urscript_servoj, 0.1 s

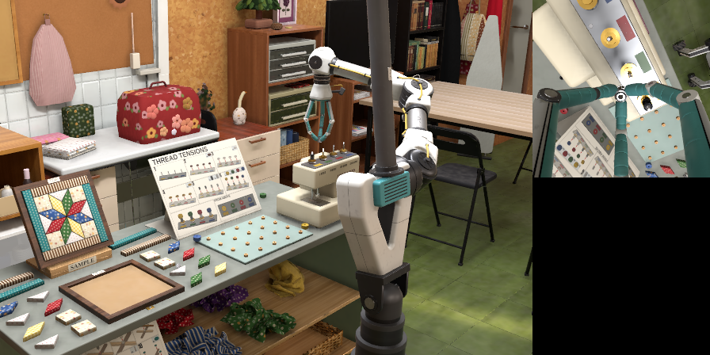R joints 139 55 -114 83 111 -103 -95, 613 -440 1073, 0 1 -100, -51 86 1, 10, tips 0 -12 199, 10 6 199, -10 5 199. Torso joints 238. Base. Camera -893 1389 1717, 66 -68 -32, -71 -70 1
servoj([2.4315, 0.9568, -1.9878, 1.4510, 1.9412, -1.7964, -1.6521])
rq_move(240)
set_thumb([0.000, -0.012, 0.199])
set_index([0.010, 0.006, 0.199])
set_middle([-0.010, 0.005, 0.199])
set_torso([0.238])
set_base([0.000, 0.000, 0.0000])

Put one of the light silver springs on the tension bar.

servoj([2.4465, 1.0102, -1.9975, 1.4025, 1.8985, -1.8376, -1.7499])
rq_move(255)
set_thumb([0.000, 0.000, 0.195])
set_index([-0.003, -0.004, 0.193])
set_middle([0.003, -0.004, 0.193])
set_base([0.000, 0.000, -0.0002])
